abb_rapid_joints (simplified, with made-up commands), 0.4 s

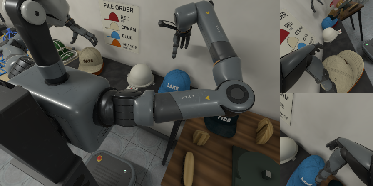R joints 61 88 -31 103 -96 82 -148, 547 -261 285, 0 0 -100, 100 0 0, 96, tips 17 -13 122, 29 106 124, 6 107 125, -18 107 121. L joints 38 79 -16 91 115 -89 -51, 549 370 179, -1 0 -100, -29 96 0, 96, tips 17 37 107, 32 -130 106, 6 -131 107, -20 -130 104. Torso joints 574. Base. Camera -167 -365 656, 66 28 -70, 41 -91 1
T_ROB_R: MoveAbsJ [61.2,87.5,-31.3,103.2,-96.5,82.4,-147.9], v10, fine, tool0;
T_ROB_R: g_MoveTo 96.0;
T_ROB_R: Set_thumb [16.8,-12.7,121.9];
T_ROB_R: Set_index [29.1,105.9,123.5];
T_ROB_R: Set_middle [5.6,107.0,124.6];
T_ROB_R: Set_ring [-18.0,106.8,121.1];
T_ROB_L: MoveAbsJ [38.4,78.8,-15.9,91.1,114.9,-88.8,-51.2], v10, fine, tool0;
T_ROB_L: g_MoveTo 96.0;
T_ROB_L: Set_thumb [16.7,36.8,106.5];
T_ROB_L: Set_index [31.8,-129.8,106.4];
T_ROB_L: Set_middle [5.6,-130.8,107.1];
T_ROB_L: Set_ring [-20.5,-130.5,103.7];
Set_torso [574.1];
Set_base [0.0,0.0,0.0];

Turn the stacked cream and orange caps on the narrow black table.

T_ROB_L: MoveAbsJ [34.1,81.1,-15.4,96.0,111.6,-79.3,-40.5], v50, fine, tool0;
T_ROB_L: Set_thumb [16.7,36.7,106.8];
T_ROB_L: Set_index [31.5,-129.8,106.4];
T_ROB_L: Set_middle [5.6,-131.7,107.5];
T_ROB_L: Set_ring [-20.4,-130.6,103.6];
